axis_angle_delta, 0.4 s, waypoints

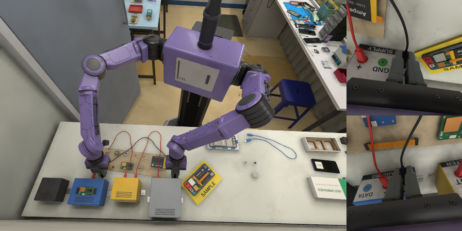R 649 -264 55, 28 10 -95, -35 94 0, 11. L 523 68 55, 37 14 -92, -35 94 0, 11. Base. Camera 708 92 931, -49 -16 -86, -37 93 4

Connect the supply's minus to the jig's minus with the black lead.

right position: 0.6 0.3 0.1; rotation: 0.64 -0.75 -0.16 0.4; gripper: 0.0
left position: 0.5 0.2 0.0; rotation: -0.04 -0.98 0.21 0.1; gripper: 0.0
base: 0.0 0.0 0.0
